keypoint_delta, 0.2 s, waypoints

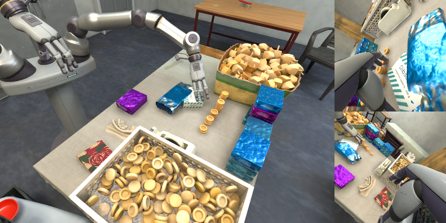R -355 326 553, 0 100 0, 91 0 -41, 106, tips 16 -12 136, 28 115 137, 6 116 138, -18 116 134. L 187 592 764, 31 95 0, -2 1 100, 106, tips 17 34 121, 31 -137 122, 5 -138 123, -20 -138 119. Camera 657, 3 70 71, 100 -4 0

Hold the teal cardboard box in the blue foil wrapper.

R500500500 L501521499t500500500i500500500m500500500r500500500
